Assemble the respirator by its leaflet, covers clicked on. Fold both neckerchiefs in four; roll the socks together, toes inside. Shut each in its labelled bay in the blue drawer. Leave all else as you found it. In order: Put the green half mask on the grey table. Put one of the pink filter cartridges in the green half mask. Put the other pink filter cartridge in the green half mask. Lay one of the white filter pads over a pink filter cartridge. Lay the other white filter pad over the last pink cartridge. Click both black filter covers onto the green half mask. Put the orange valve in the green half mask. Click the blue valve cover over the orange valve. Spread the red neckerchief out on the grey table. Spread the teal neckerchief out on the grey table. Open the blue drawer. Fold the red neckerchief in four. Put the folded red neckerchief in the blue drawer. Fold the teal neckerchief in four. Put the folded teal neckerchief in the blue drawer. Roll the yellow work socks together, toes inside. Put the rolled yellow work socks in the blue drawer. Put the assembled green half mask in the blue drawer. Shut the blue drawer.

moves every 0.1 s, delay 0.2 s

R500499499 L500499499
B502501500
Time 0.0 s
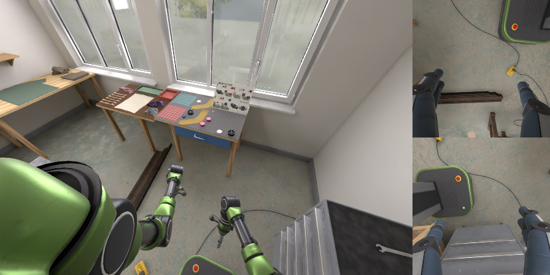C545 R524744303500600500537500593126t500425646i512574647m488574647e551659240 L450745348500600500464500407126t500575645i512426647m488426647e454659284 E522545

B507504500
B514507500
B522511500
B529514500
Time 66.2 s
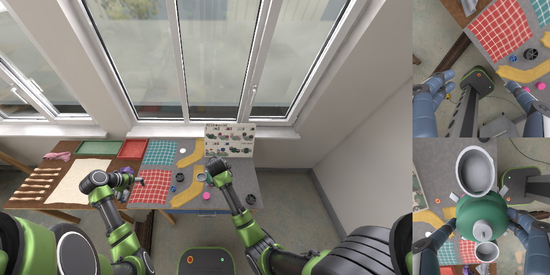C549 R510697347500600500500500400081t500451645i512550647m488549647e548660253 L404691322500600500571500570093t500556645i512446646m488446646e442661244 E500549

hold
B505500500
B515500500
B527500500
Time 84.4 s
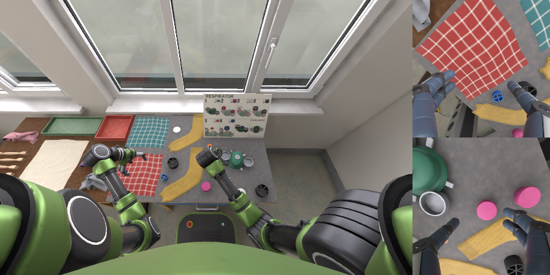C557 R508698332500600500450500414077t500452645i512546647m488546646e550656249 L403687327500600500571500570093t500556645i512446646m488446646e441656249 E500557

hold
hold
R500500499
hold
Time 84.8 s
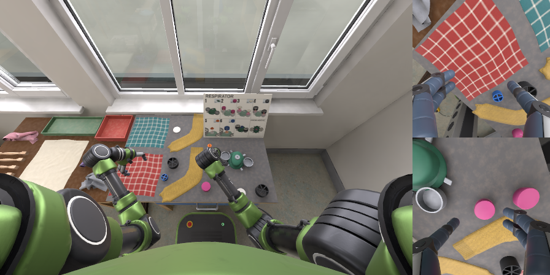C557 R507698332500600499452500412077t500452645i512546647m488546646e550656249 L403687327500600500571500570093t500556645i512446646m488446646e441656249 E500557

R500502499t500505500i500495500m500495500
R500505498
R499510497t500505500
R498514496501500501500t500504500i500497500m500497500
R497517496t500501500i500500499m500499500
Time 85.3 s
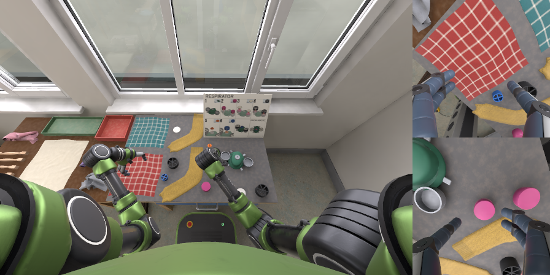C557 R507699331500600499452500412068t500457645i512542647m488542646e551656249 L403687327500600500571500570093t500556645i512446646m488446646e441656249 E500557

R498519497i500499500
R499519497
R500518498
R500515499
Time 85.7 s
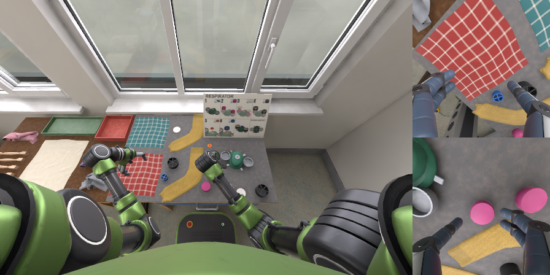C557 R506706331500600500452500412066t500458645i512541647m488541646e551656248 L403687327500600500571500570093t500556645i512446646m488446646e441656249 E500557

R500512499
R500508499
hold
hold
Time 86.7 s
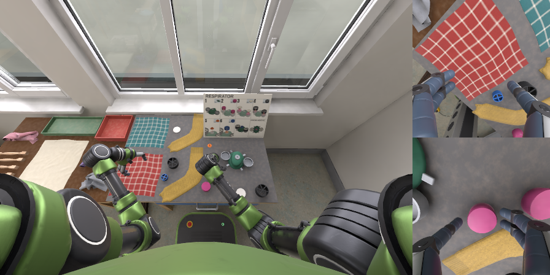C557 R506711331500600500452500412062t500460645i512539647m488539647e551656247 L403687327500600500571500570093t500556645i512446646m488446646e441656249 E500557

Rt500512500i500488500m500488500
Rt500503500i500497500m500498500
Rt500505499i500496499m500498500
Rt500508498i500493498m500496499
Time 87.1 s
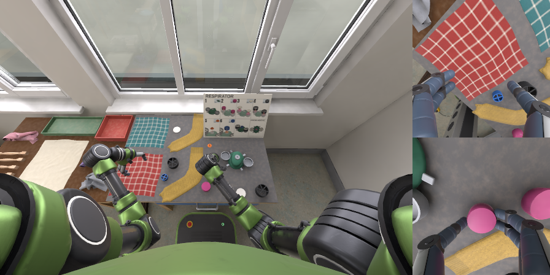C557 R506711331500600500452500412045t500469646i512531647m488530647e551656248 L403687327500600500571500570093t500556645i512446646m488446646e441656249 E500557

hold
Rt500509498i500491498m500492498
hold
Rm500493499
Rt500509498
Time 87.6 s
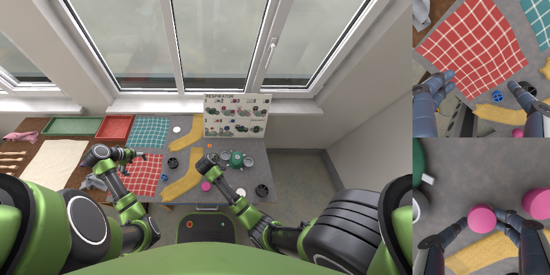C557 R506711331500600500452500412043t500470645i512530647m488529646e551656247 L403687327500600500571500570093t500556645i512446646m488446646e441656249 E500557

hold
hold
R501493499
R501486499500500499500
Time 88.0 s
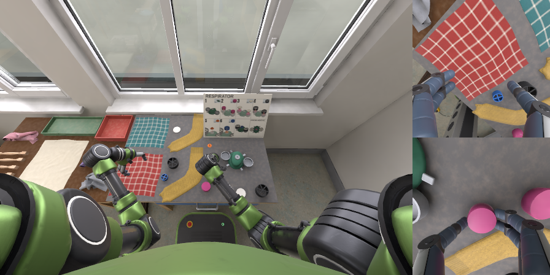C557 R506711331500600500452500412043t500470645i512530647m488529647e551656247 L403687327500600500571500570093t500556645i512446646m488446646e441656249 E500557

R501477499
R501473500
R505472504
R511475510499500500500
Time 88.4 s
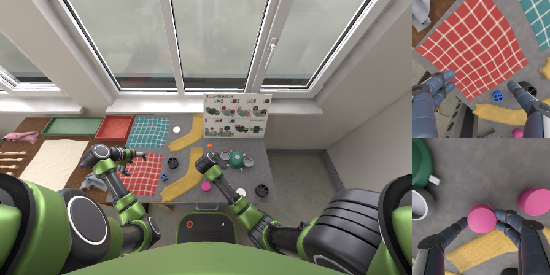C557 R506705331500600500452500412043t500470645i512530647m488529647e551656248 L403687327500600500571500570093t500556645i512446646m488446646e441656249 E500557

R518483516
R522491520
R524497523
R525499524
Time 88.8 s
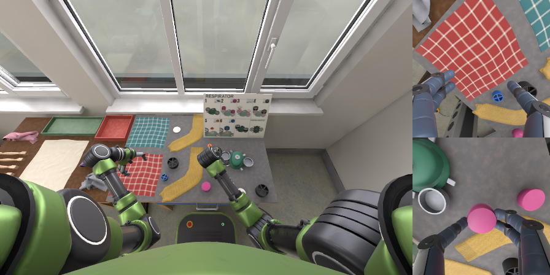C557 R512698336500600499452499412043t500470645i512530647m488529647e550656250 L403687327500600500571500570093t500556645i512446646m488446646e441656249 E500557

R526499524
R526499523
R526499523
R525500523
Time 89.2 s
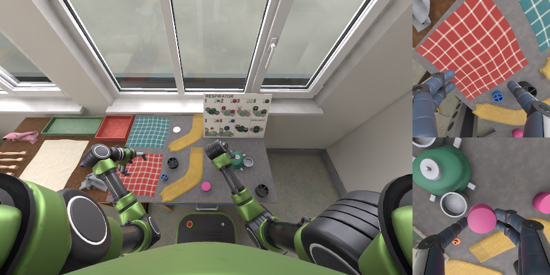C557 R520698345500600499452499412043t500470645i512530647m488529647e549656253 L403687327500600500571500570093t500556645i512446646m488446646e441656249 E500557

R523502521
R520505518
R513507512
R507509506
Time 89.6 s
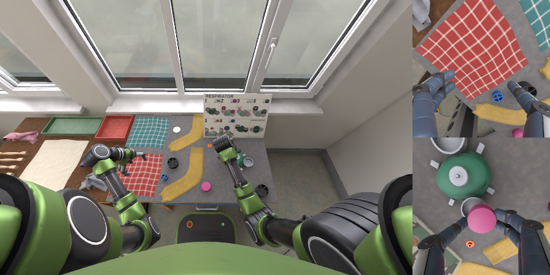C557 R527699351500600499452499412043t500470645i512530647m488529647e549656256 L403687327500600500571500570093t500556645i512446646m488446646e441656249 E500557

R503507502
hold
R501501499
hold
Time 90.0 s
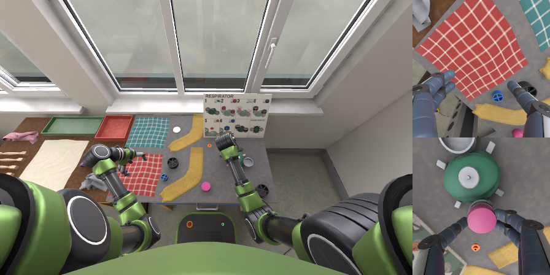C557 R528702353500600499452499412043t500470645i512530647m488529647e549655257 L403687326500600500571500570093t500556645i512446646m488446646e441656248 E500557

hold
R500500499
R500501499
R500503499
R501504499
R501504499
R501504499
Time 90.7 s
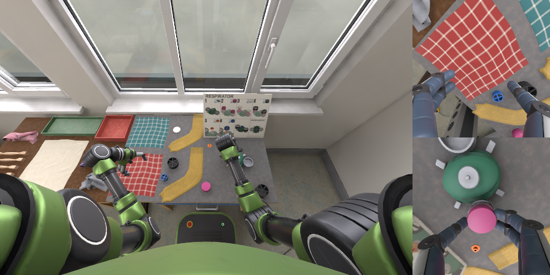C557 R528703353500600499452500412043t500470645i512530647m488529647e549656257 L403687326500600500571500570093t500556645i512446646m488446646e441656249 E500557

R501505499501500500500
R501505499
R500505499
R501506499
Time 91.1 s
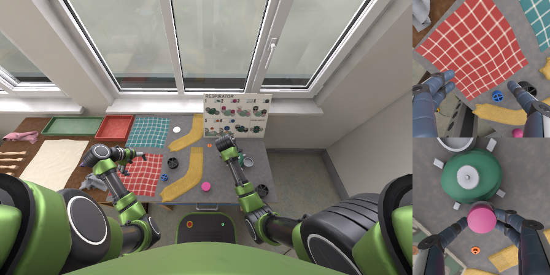C557 R529704353500600500452500412043t500470645i512530647m488529647e549656256 L403687327500600500571500570093t500556645i512446646m488446646e441656249 E500557

R501499499
hold
hold
hold
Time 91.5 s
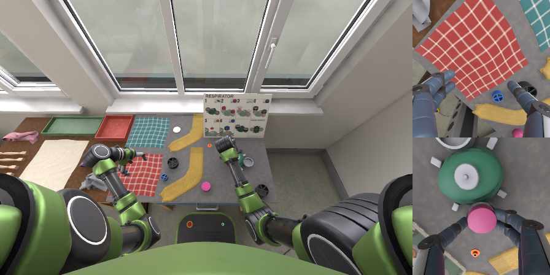C557 R529705353500600500452500412043t500470645i512530647m488529647e549656256 L403687327500600500571500570093t500556645i512446646m488446646e441656249 E500557

hold
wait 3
R500500499
R500501499
R500502499
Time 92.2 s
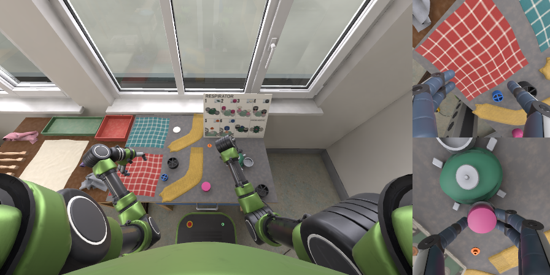C557 R529704353500600500452500412043t500470645i512530647m488529647e549656256 L403687326500600500571500570093t500556645i512446646m488446646e441656248 E500557

R501502499
R501502499
R501502500
R500502499
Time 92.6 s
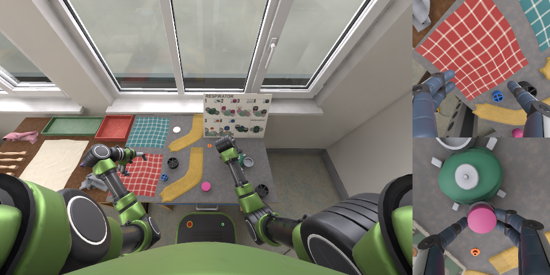C557 R529705353500600500452500412043t500470645i512530647m488529647e549656256 L403687327500600500571500570093t500556645i512446646m488446646e441656249 E500557

R500502499
R500502499500500501500
R501503499
R501503499
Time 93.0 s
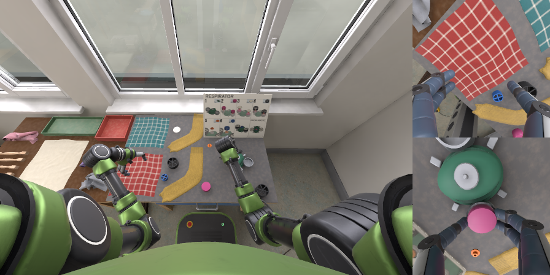C557 R528706353500600500452500412043t500470645i512530647m488529647e549656256 L403687327500600500571500570093t500556645i512446646m488446646e441656249 E500557

R501503499
R500499499
hold
hold
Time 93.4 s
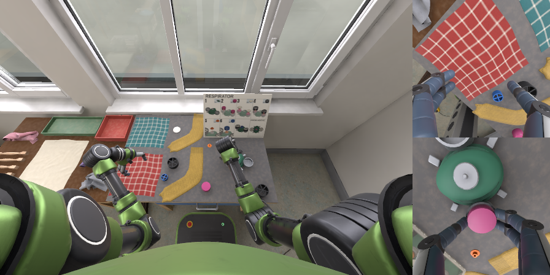C557 R528707353499600500452499412043t500470645i512530647m488529647e549656256 L403687327500600500571500570093t500556645i512446646m488446646e441656249 E500557

R501499499
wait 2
Rt500507499i500493499
R501499499500500499500t500503499i500497499m500497499
Rt500499500i500501500m500501500
Rt500498500i500502500m500502500
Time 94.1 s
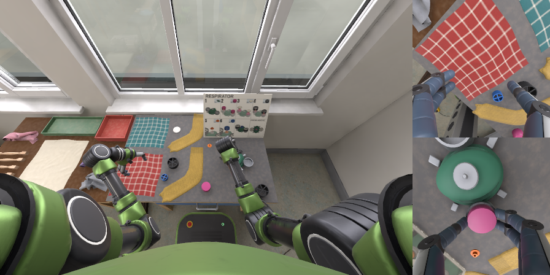C557 R529706353500600500452500412043t500470645i512530647m488529647e549656256 L403687327500600500571500570093t500556645i512446646m488446646e441656249 E500557

Rt500497500i500503500m500503500
Rt500496500i500504500m500504500
Rt500491500i500509500m500510500
R500500500
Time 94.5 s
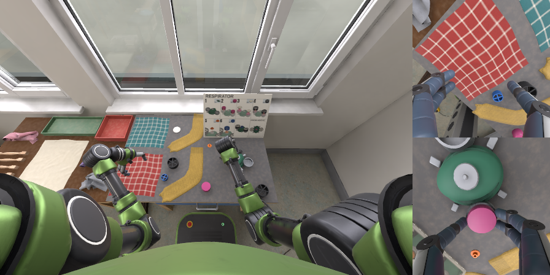C557 R529706353501600500452500412048t500467645i512533647m488532647e549656256 L403687326500600500571500570093t500556645i512446646m488446646e441656248 E500557

Rt500494500
hold
hold
hold
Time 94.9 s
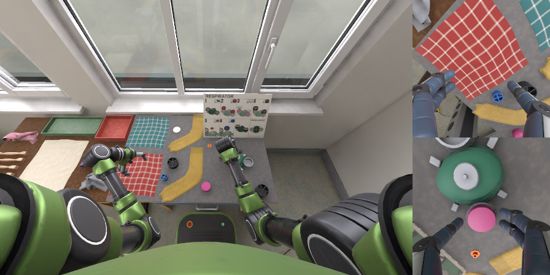C557 R529706353500600500452500412065t500458645i512541647m488541647e549656256 L403687327500600500571500570093t500556645i512446646m488446646e441656249 E500557

R500494498
R500489498
R499482496500500501500
R496479495
R492479490
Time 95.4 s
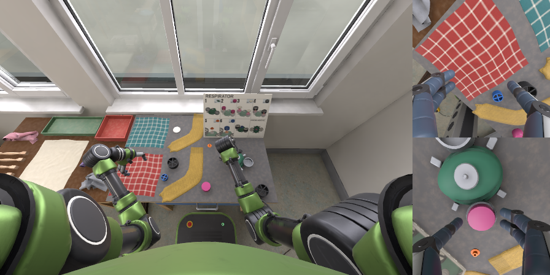C557 R528704353500600500452500412066t500458645i512541647m488541647e549656256 L403687326500600500571500570093t500556645i512446646m488446646e441656248 E500557

R489482487
R490487487
R492491489
R495495494
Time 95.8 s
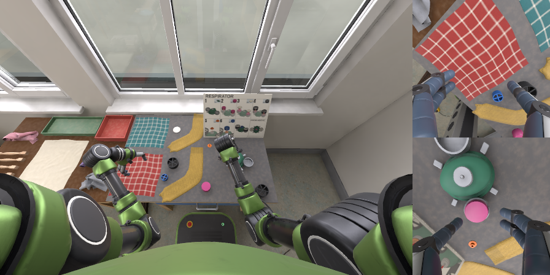C557 R525697349500600500452500412066t500458645i512541647m488541647e549656255 L403687326500600500571500570093t500556645i512446646m488446646e441656248 E500557

hold
hold
hold
R496500492
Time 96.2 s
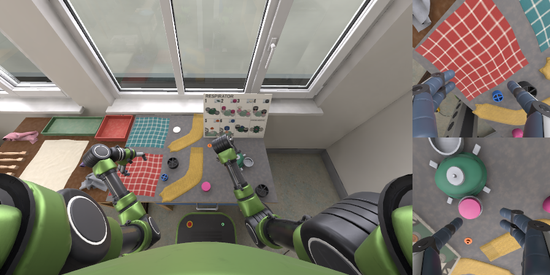C557 R524696348500600500452500412066t500458645i512541647m488541647e549656254 L403687327500600500571500570093t500556645i512446646m488446646e441656249 E500557

R492501484
R486502474
R482502469
R479502465
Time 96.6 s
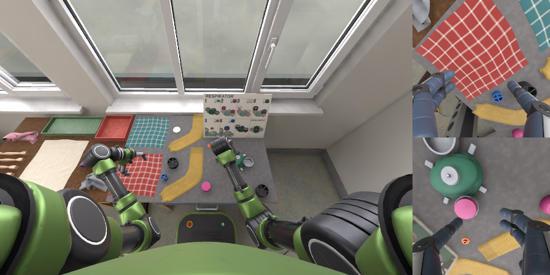C557 R521696344500600500452500412066t500458645i512541647m488541647e550656252 L403687326500600500571500570093t500556645i512446646m488446646e441656248 E500557

R477503462
R477503461
R477503461
R477503461
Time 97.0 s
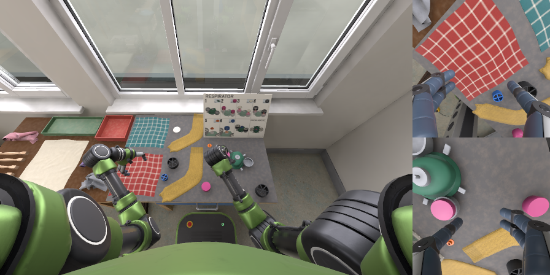C557 R512698330500600500452500412066t500458645i512541647m488541647e553656246 L403687327500600500571500570093t500556645i512446646m488446646e441656249 E500557

R477503461
R477503460500500500500
R477503460
R477507462
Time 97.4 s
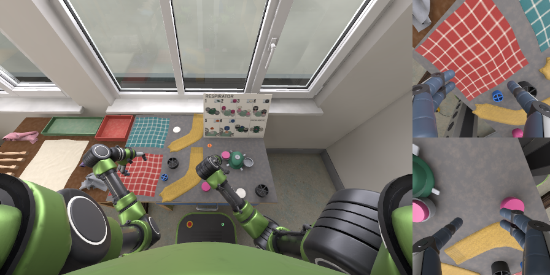C557 R505699319500600501452501412066t500458645i512541647m488541647e557656242 L403687327500600500571500570093t500556645i512446646m488446646e441656249 E500557

R479513466
R485521476
R493527486
R498526494
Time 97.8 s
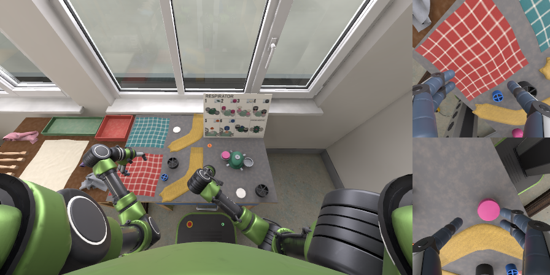C557 R498703307500600501452501412066t500458645i512541647m488541647e559656241 L403687327500600500571500570093t500556645i512446646m488446646e441656249 E500557

R500522497
R500513498
hold
hold
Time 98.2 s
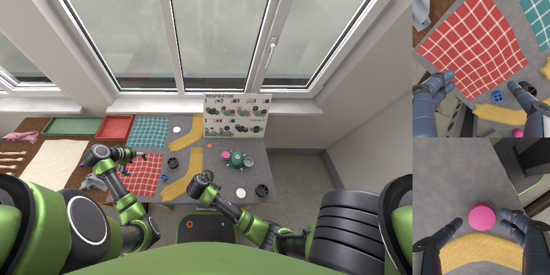C557 R497710306500600500452500412066t500458645i512541647m488541647e560656241 L403687327500600500571500570093t500556645i512446646m488446646e441656249 E500557

R501500499
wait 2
Rt500509500i500492500m500492500
R501499500t500512500i500488500m500488500
Rt500512500i500488500m500488500
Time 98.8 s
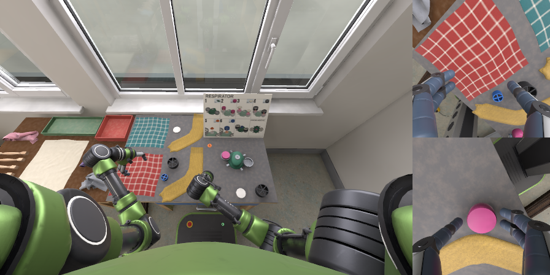C557 R497711306500600500452500412063t500460645i512540647m488540647e560656241 L403687327500600500571500570093t500556645i512446646m488446646e441656249 E500557

Rt500504500i500497500m500497500
Rt500504499i500497499m500497499
Rt500507499i500495499m500496499
Rt500509498i500493499m500493499
Rt500508498i500493499m500494499
Rt500508498i500491498m500492499
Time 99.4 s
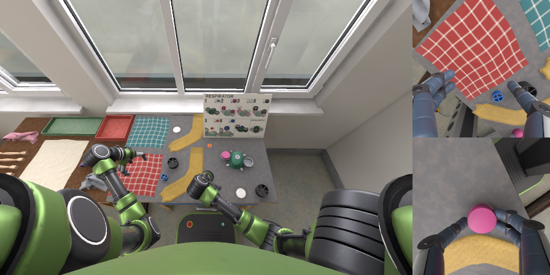C557 R497711306500600500452500412044t500470645i512531647m488530646e560656241 L403687327500600500571500570093t500556645i512446646m488446646e441656249 E500557

hold
hold
R501491498
R501482498
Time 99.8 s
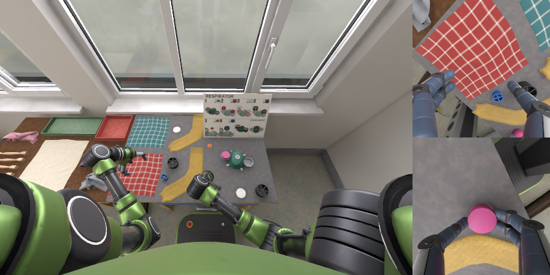C557 R497711306500600500452500412043t500470645i512530646m488530647e560656241 L403687327500600500571500570093t500556645i512446646m488446646e441656249 E500557

R502471499
R506467500
R517471505
R529480509
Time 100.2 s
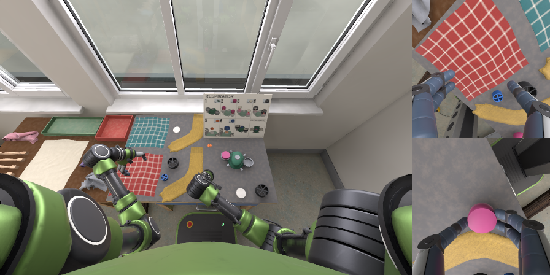C557 R498705306500600500452500412043t500470645i512530646m488529647e560656241 L403687327500600500571500570093t500556645i512446646m488446646e441656249 E500557

R538490512
R542495513
R544498514
R544498514
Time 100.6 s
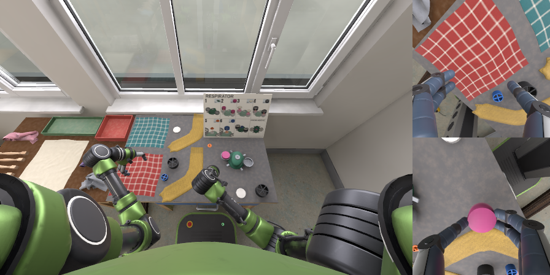C557 R507698309500600500452500412042t500470645i512530646m488529647e563655236 L403687327500600500571500570093t500556645i512446646m488446646e441656249 E500557

R543498514
R543498514
R543498514
R544498514
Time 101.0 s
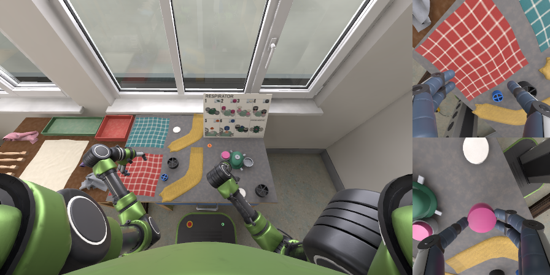C557 R522698314500600500452499412042t500470645i512530646m488529647e564654230 L403687327500600500571500570093t500556645i512446646m488446646e440656249 E500557

R544498514
R544499514
R543499516
R542499518
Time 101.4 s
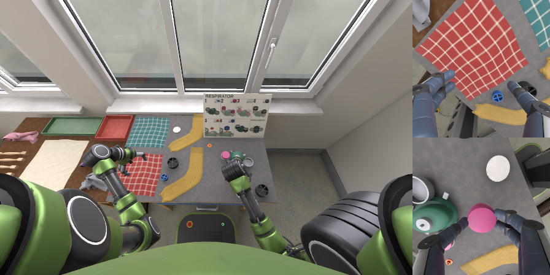C557 R537697320499600500452499412042t500470645i512530646m488529647e561654225 L403687327500600500571500570093t500556645i512446646m488446646e440656249 E500557

R538499523
R534500528
R531501532
R528501534
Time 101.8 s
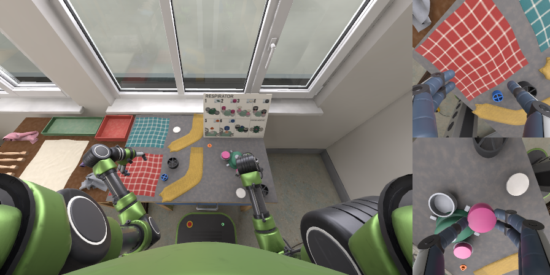C557 R550697326499600500452500412042t500470645i512530646m488529647e555655228 L403687327500600500571500570093t500556645i512446646m488446646e440656249 E500557

R526503532
R522506527
R516510518
R509512510
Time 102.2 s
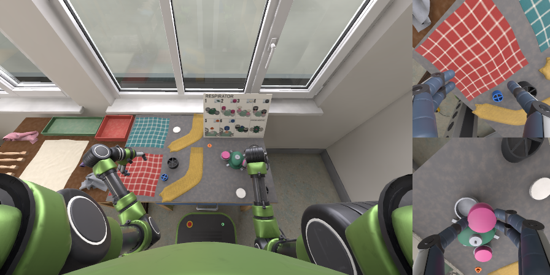C557 R560698338500600500452500412042t500470645i512530646m488529647e553656238 L403687327500600500571500570093t500556645i512446646m488446646e440656249 E500557

R504509504
hold
hold
hold
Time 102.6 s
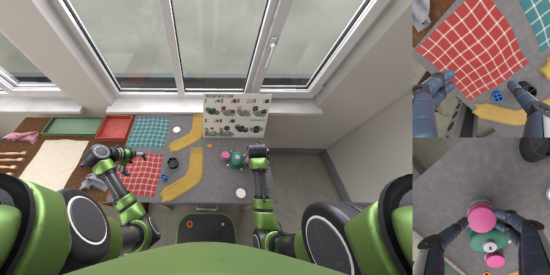C557 R563702342500600500452500412042t500470645i512530646m488529647e553656240 L403687326500600500571500570093t500556645i512446646m488446646e440656248 E500557

hold
R500500499
R500501499
R500502499
R500502499
R501502500
